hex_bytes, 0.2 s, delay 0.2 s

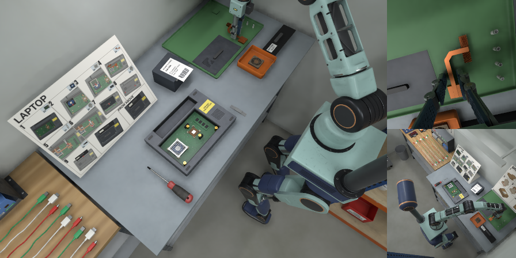R 204 850 936, 1 100 0, 61 0 79, 26. Base. Camera 884, 0 89 45, 100 0 0

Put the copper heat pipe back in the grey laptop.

800800800800800800FFF800800800
